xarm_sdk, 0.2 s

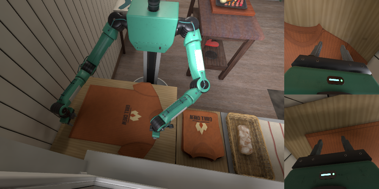R 699 -510 867, 0 0 -100, -100 -1 0, 65. L 698 118 867, 0 0 -100, 100 0 0, 63. Base. Camera 980 77 1871, -50 -9 -86, -16 99 -1
right.set_servo_cartesian([698.6, -509.6, 867.2, 179.8, 0.1, -89.6])
right.set_gripper_position(502)
left.set_servo_cartesian([698.0, 117.6, 866.6, 179.9, 0.1, 90.1])
left.set_gripper_position(488)
base.move(0.0, 0.0, 0.0)

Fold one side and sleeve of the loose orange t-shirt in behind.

right.set_servo_cartesian([698.9, -509.9, 859.8, 179.8, 0.1, -89.6])
left.set_servo_cartesian([697.9, 117.4, 859.8, 179.8, 0.1, 90.1])
